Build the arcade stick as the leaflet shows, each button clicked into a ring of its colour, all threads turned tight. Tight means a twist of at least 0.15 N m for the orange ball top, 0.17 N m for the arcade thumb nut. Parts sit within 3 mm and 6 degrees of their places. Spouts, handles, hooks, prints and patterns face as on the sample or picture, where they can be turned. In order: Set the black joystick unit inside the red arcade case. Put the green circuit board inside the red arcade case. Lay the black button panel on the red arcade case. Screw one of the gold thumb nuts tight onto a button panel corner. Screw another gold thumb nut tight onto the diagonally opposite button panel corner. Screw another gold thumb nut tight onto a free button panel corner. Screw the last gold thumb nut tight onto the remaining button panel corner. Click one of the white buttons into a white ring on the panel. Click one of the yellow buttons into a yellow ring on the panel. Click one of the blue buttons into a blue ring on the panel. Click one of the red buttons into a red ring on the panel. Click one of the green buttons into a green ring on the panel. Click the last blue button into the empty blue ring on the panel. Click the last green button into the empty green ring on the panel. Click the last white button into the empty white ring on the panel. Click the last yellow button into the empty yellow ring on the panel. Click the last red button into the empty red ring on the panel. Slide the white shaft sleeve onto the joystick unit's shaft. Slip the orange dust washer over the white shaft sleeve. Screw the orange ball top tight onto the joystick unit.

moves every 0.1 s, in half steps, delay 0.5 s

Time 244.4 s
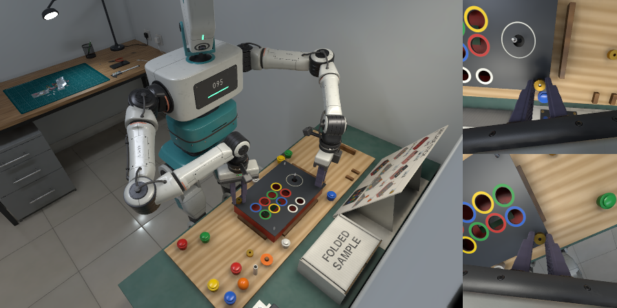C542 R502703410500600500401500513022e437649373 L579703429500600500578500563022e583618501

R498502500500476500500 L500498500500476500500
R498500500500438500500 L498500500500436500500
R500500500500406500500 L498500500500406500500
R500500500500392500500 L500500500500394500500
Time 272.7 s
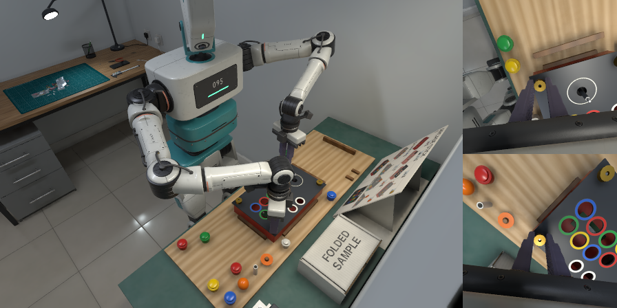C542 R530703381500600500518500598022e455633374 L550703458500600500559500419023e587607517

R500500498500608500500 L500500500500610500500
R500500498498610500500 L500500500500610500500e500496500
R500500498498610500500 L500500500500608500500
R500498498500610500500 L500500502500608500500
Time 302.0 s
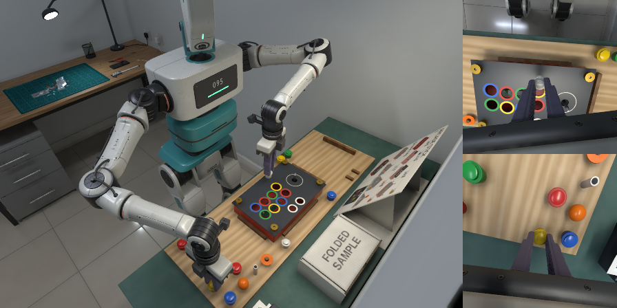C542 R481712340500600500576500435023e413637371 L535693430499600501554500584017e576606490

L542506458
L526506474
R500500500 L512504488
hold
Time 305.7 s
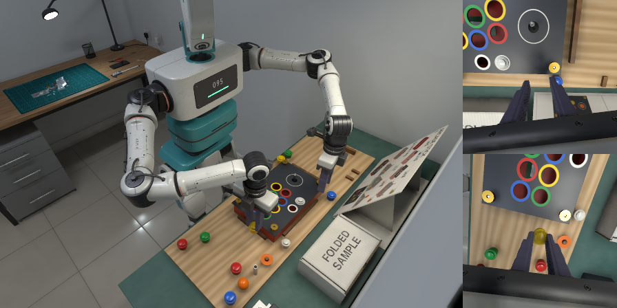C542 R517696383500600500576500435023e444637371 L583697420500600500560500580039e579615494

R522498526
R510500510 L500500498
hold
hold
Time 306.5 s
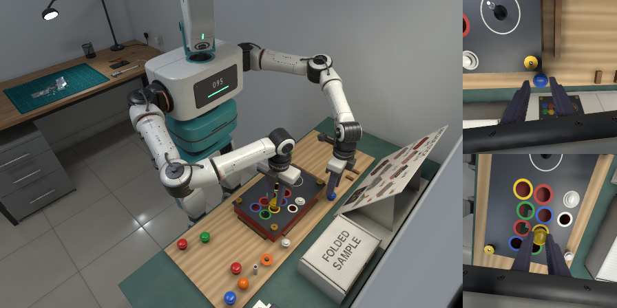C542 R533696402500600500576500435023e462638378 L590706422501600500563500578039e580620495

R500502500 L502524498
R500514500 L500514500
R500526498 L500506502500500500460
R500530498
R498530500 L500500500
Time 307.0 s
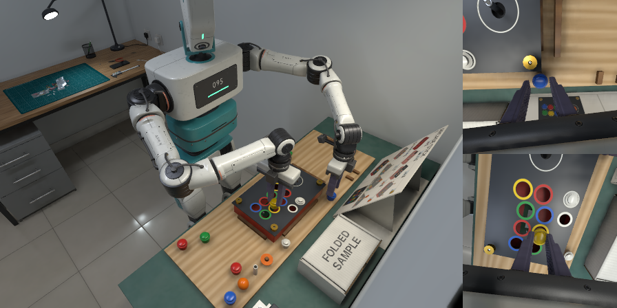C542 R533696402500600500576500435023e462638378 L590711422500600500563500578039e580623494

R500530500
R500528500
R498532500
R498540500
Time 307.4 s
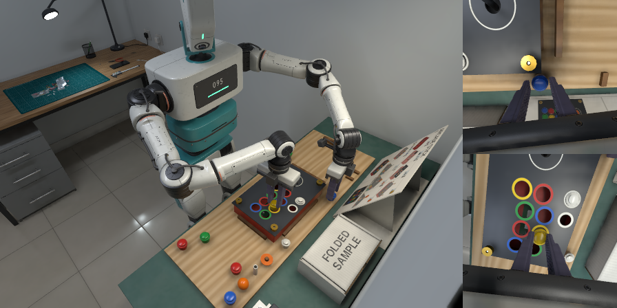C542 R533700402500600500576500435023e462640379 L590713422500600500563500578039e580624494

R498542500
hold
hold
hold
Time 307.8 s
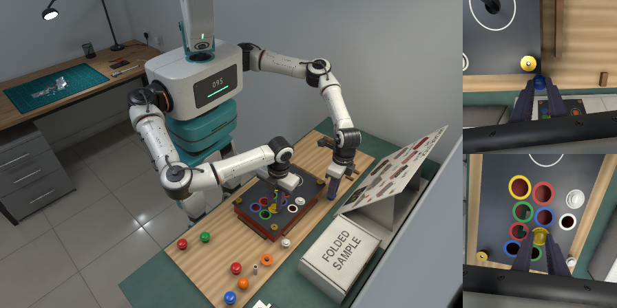C542 R533703402501600500576499435023e462641379 L590712422501600500563500578023e580624494

hold
L506504494
hold
hold
hold
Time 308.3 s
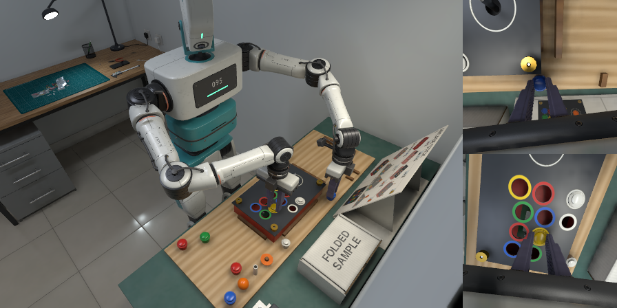C542 R533704402501600500576499435023e462641379 L590712422501600500563500578023e580624494

R498526500500500502510
R498516500500500502506
R498508500
R498500500 L502498498
L502486498
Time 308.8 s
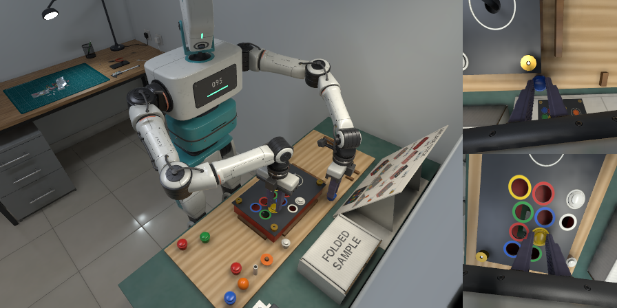C542 R533704402500600500576500435023e462641379 L590713422501600500563500578023e579624493

R500496498 L500468500
R500484500 L498440500
R498470500 L496422500
R478460494500494500500 L478420496
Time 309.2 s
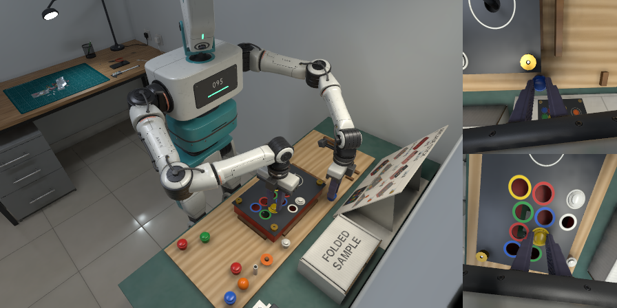C542 R533704402500600500576500435029e462641379 L591713422500600500563500578023e579624493

R456460486500486500510 L452434488
R430482476500478500500 L424464479e486470482
R412506469500474500500 L404492475
R404516469502472500500 L398504473
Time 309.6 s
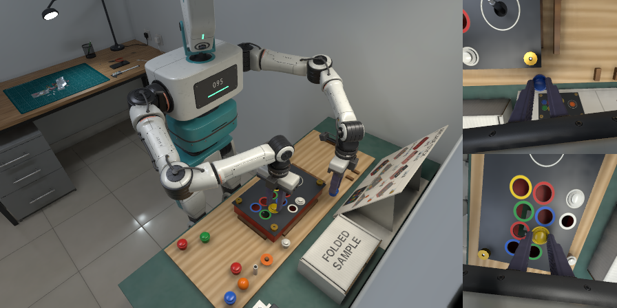C542 R532699402500600500577500436029e462640378 L590698421501600500563500578023e580618495

R404516469502472500500 L396504473500500502500
R402516469500472502500 L398504473
R404516469500472502500 L400504473
R404516469500470502500 L406508477
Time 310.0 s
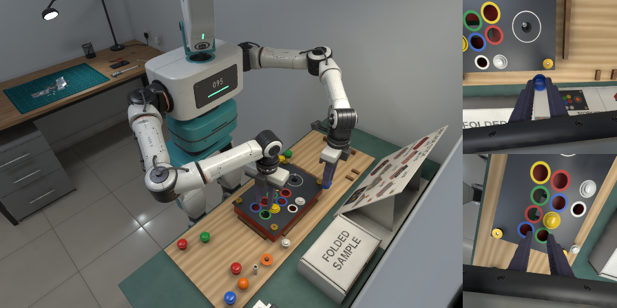C542 R518696397500600499585499448029e448638373 L575692418501600500563499578023e578612492

R404516469500470502500 L420512479
R404516469500472502500 L450518488
R404516469502472502500 L480520494
R404514469502472502500 L496514498
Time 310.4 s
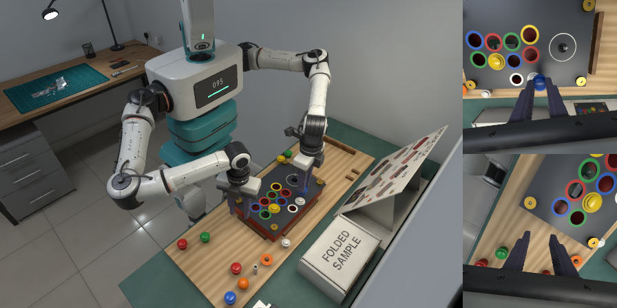C542 R497699390501600500595499467039e425637370 L553692412500600500563500578023e572611483

R406514469500472500500
R414514471500474500500
R424512475500476502500
R446508482500484502500
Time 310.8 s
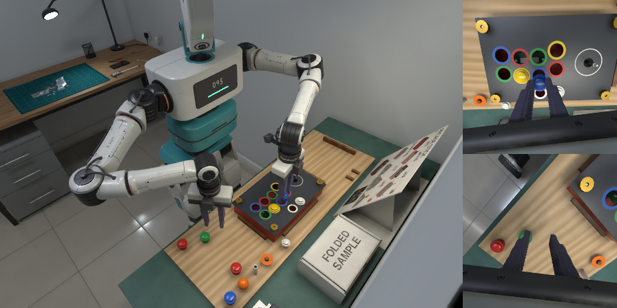C542 R476703383500600500599500489039e401634373 L541696409500600500563500578023e567613477

R468506488500490500500
R486504494
hold
hold
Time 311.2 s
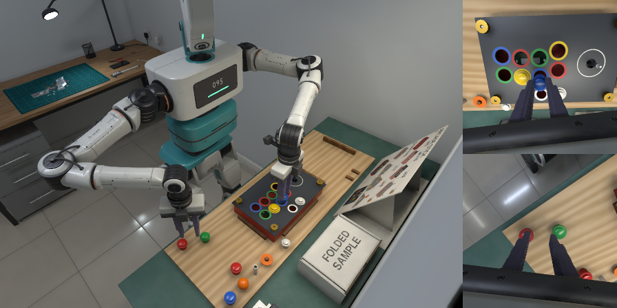C542 R455706376500600500599500511039e383627382 L541696409500600500563500578023e567613477

R500500500
hold
L498500502
L496500502
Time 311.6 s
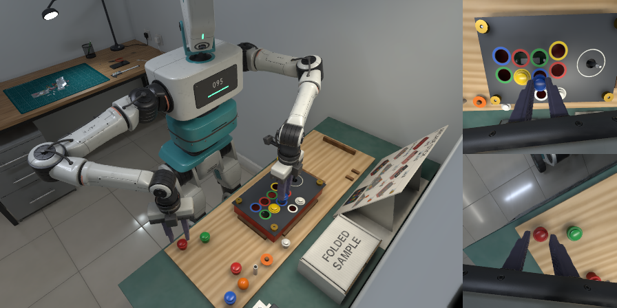C542 R453707375500600500599500514039e379625385 L541696409500600500563500578023e567613477

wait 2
R502512498
R506526496
R504530496 L500500500
R502524498 L500502502
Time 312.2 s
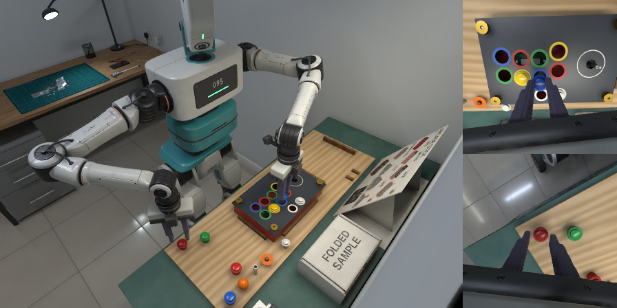C542 R453707375500600500599500514039e379625385 L541696409500600500563500578023e567613477

R500514500 L498512504
R498504500500500500461 L498524504e498506496
R500500500 L500530502
L500530500
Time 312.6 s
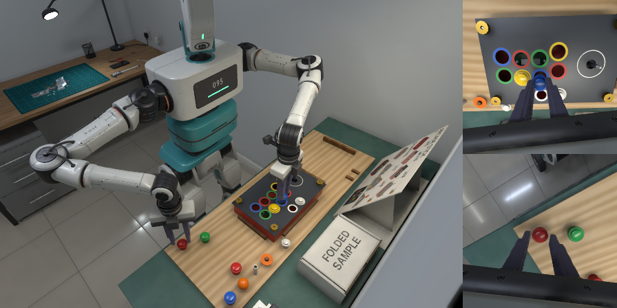C542 R453712375500600500599500514039e381627384 L541696409500600500563500578023e567613477

L500530500
L500530500
L500530500
L500538502
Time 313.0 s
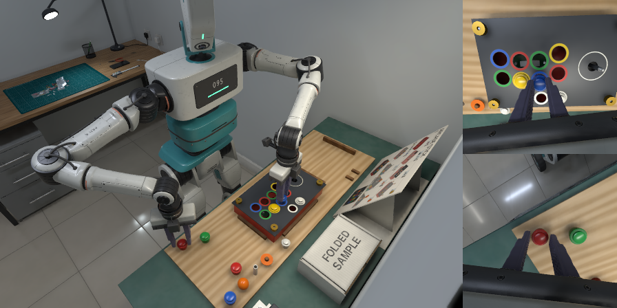C542 R453713375500600500599500514039e381627384 L540701410500600500563500578023e567614477

L500540502
hold
hold
hold
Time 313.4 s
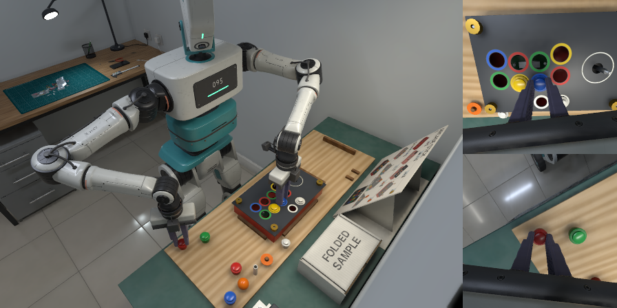C542 R453712375500600500599500514023e381627384 L540704409500600499563500578023e567616477

hold
R504502494
hold
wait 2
L500526500502500502510
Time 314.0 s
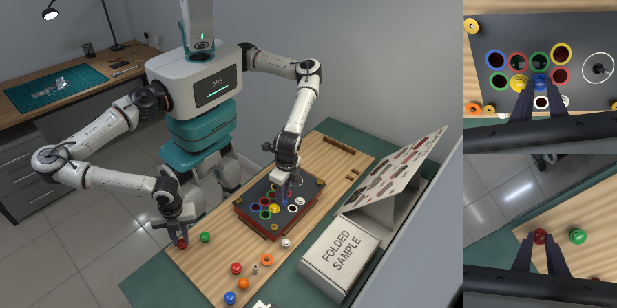C542 R453713375500600500599500514023e381627384 L540704409501600500563500578023e567617477

R502500496 L500514500502500502506
R502486498 L500506500
R506470500 L500498500
R518452508
R536444518 L500494500
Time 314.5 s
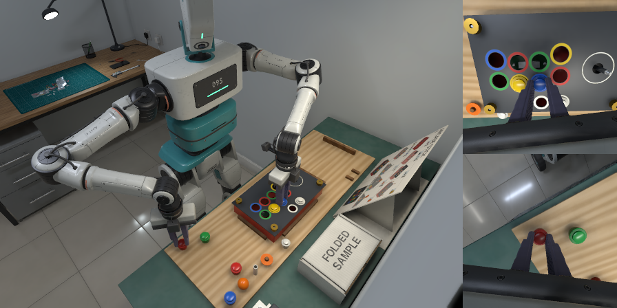C542 R453713374500600500599500514023e381627383 L540704409500600500563500578023e567617476

R560454528 L500484500
R580472539e576520457 L502470502
R588484543e592524457 L506452516500502500500
R590490543e598520461 L510440534500502500510
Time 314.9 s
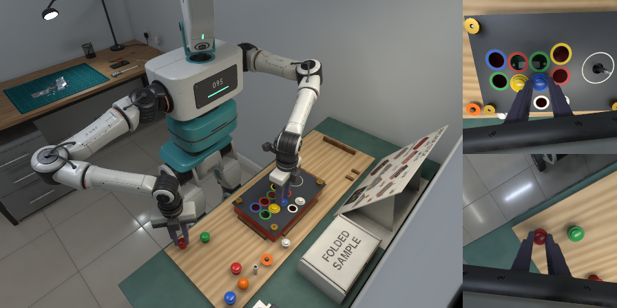C542 R454708374500600500599500513023e381627383 L540704409500600500563500578030e567617477

R590492545500500500500e604524469 L516458560500504500500
R590490545e606522477 L521486584500504500500
R590490545e604514485 L525502596500506500500
R590492543 L525510598502506500500
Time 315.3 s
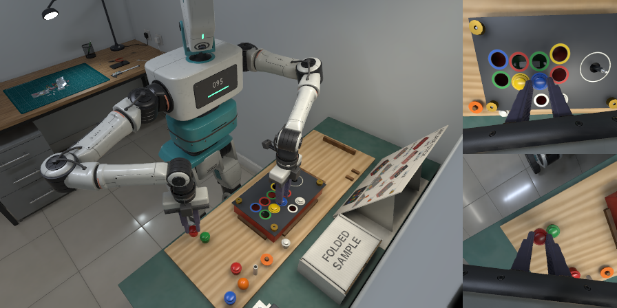C542 R469699381500600500599500514023e397631375 L541699410500600500563500578029e568613479

R590490543 L525512596502506500500
R590490545 L525512596e533494584
R590490545 L525512598502504500500e527494586
R588492543 L525512598502506500500e523502590
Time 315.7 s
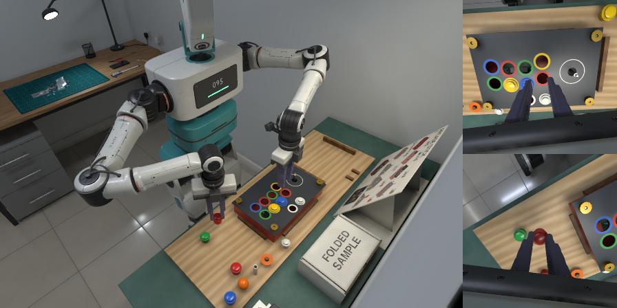C542 R489697391499600500599501514023e420635369 L544692425500600499565500576039e578607493

R580496539 L525514596502506500500e519508596
R568500532 L525512596502506500500e513512600
R540510520 L525512596502506500500e505512604
R516518508 L525514594502504500500e497514604
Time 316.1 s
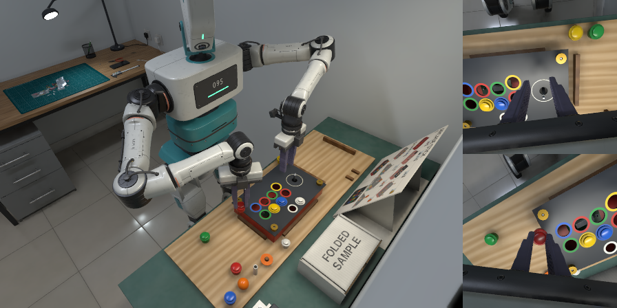C542 R508695401499600500599501513023e444636371 L550694446500600499568500573039e586606512

R504516502 L519528576502504500500
L514542556502506500500
L508540532
L504528512
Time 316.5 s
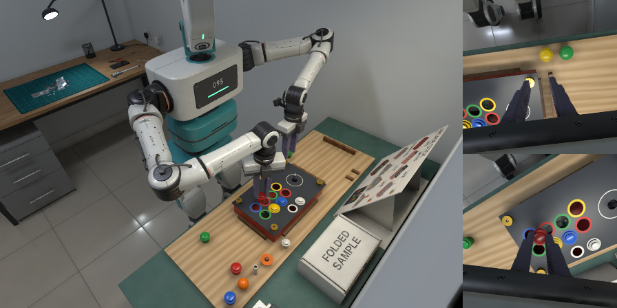C542 R525694409499600500599501514023e459636376 L556697470500600499572500570039e588608535

L500514502
L500506500
hold
hold
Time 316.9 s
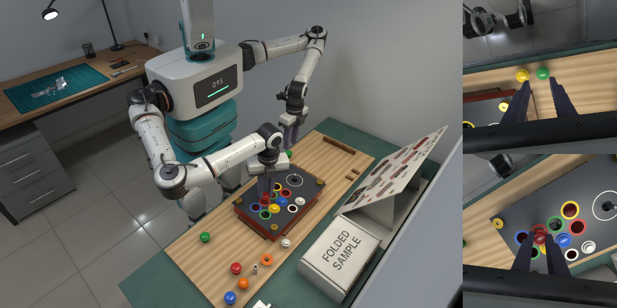C542 R526697410500600500599500514023e459637376 L559704483500600500574500567039e587614549

hold
hold
R498500502
R498498502
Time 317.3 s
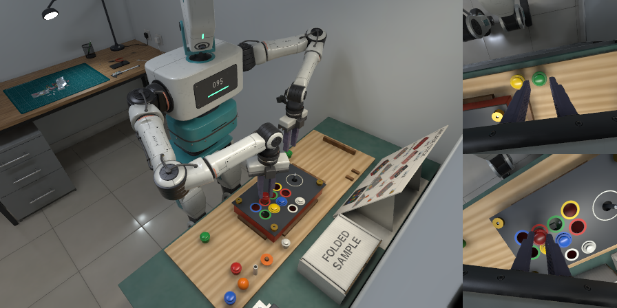C542 R526696410500600500599500514023e459637376 L559706484500600500574500567039e587614549

hold
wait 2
L498512500
L498526498
L498530500
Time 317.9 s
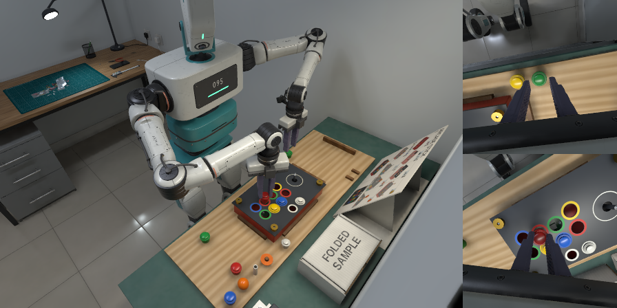C542 R525696410500600500599500514023e459637376 L559706484500600500574500567039e587614549

R500502500 L500526500
R500514500 L500516500
R500526500 L500504500500502500460
R500530500
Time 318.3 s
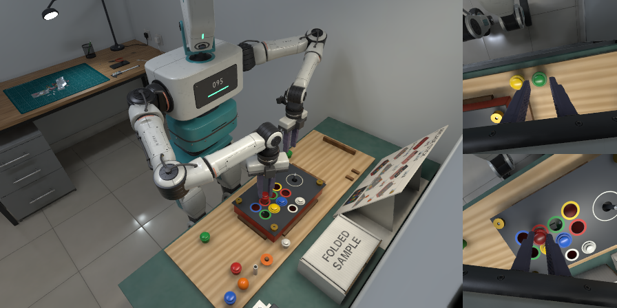C542 R525696410500600500599500514023e459637376 L559709483500600500574500567039e588616548

R500528500
R500530500
R500530500
R500530500
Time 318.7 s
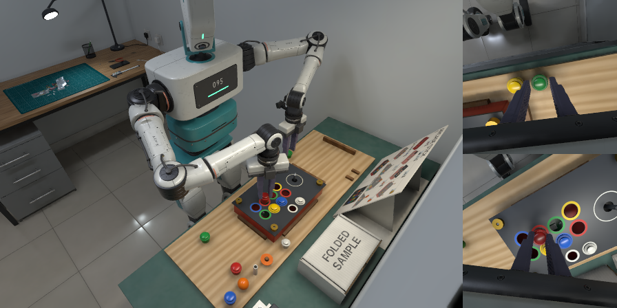C542 R525700410500600500599500514023e458639377 L559713483500600500575500567039e588617547

R500536502
R498538502
hold
L502502498
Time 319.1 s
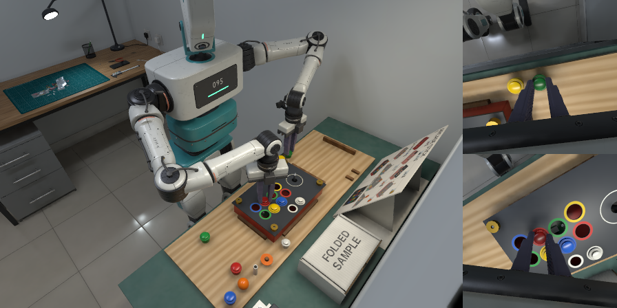C542 R525704410500600500599500513023e458641377 L559712484500600500575500567023e588617547

hold
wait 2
L504500496
L506502494
hold
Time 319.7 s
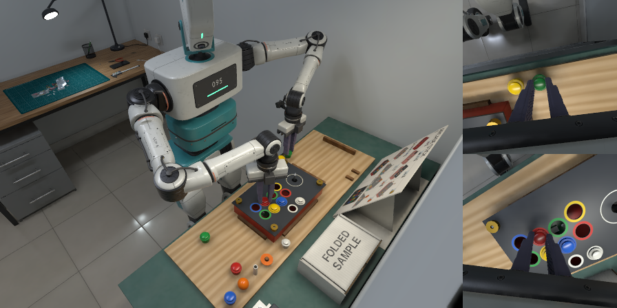C542 R525704410500600499599500513023e458641377 L559712484500600500575500567023e588617547

hold
R500526502502500502510 L502486498
R500516502502500502506 L502470498
R500506502 L502446498
R500500502500500500500 L500426496e494466514
R502498502 L494418482e496458492
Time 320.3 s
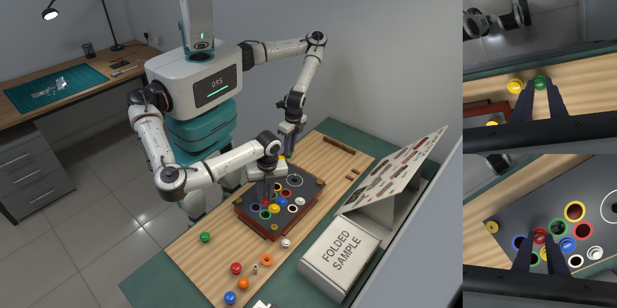C542 R525704410500600499599500513023e458641377 L559712483500600500575500567023e588617546

R500496500 L484424464e500456462
R500484498 L474454436
R500470494 L467486416
R492462478 L463504408
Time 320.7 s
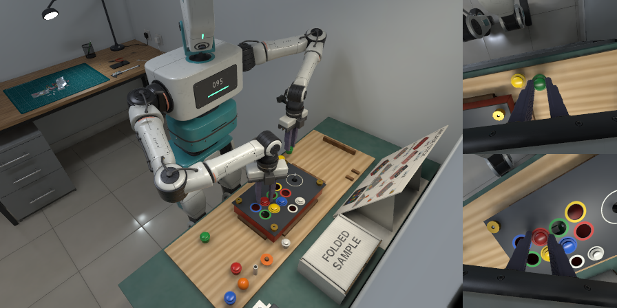C542 R525704410500600500599500513029e458641377 L559701483500600500575500567023e587613550

R482462456500500500510 L463510406
R472480432 L463512406e485496396
R465504414 L463512408e479496404
R461516406 L465510408
